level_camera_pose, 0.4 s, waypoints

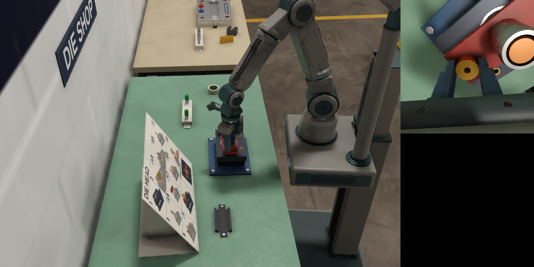R 82 1046 1261, -1 100 0, 55 0 84, 29. Base. Camera 1155, -2 62 79, 100 3 0
R520761565499600500555500584029 B500500500

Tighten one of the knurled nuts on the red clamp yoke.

R520761565500600501600500503000
